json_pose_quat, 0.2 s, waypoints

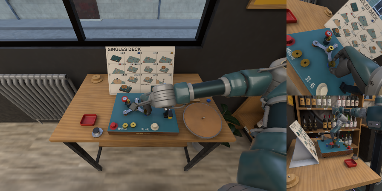R 463 -131 882, -1 0 -100, 99 13 -1, 13, tips 15 28 124, 15 66 125, 7 45 63, -10 42 56, -22 42 51. Base. Camera 131 -26 1347, 68 -18 -71, -26 -97 0
{"arm": {"position": [0.463, -0.131, 0.882], "rotation": [0.002, -0.658, -0.753, 0.004], "gripper": 0.013, "thumb": [0.015, 0.028, 0.124], "index": [0.015, 0.066, 0.125], "middle": [0.007, 0.045, 0.063], "ring": [-0.010, 0.042, 0.056], "little": [-0.022, 0.042, 0.051]}, "base": [0.000, 0.000, 0.000]}

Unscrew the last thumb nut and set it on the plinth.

{"arm": {"position": [0.463, -0.130, 0.882], "rotation": [0.003, -0.823, -0.567, 0.005], "gripper": 0.015, "thumb": [0.015, 0.025, 0.124], "index": [0.015, 0.068, 0.125], "ring": [-0.011, 0.042, 0.056], "little": [-0.021, 0.041, 0.051]}}
